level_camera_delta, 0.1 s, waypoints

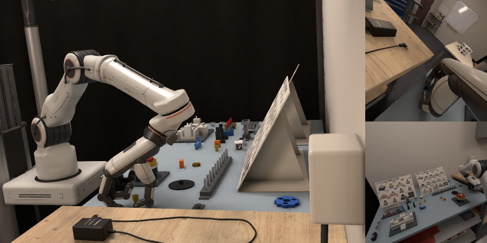R -176 421 1042, -3 100 0, -100 -3 -7, 9, tips 25 45 155, 25 88 157, 9 62 106, -14 57 94, -30 55 85. Base. Camera 424, -2 19 98, 100 9 0

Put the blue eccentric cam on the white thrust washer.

R500501500500501500493t499506500i500491500m500500500r500500500l501500500 B500500500
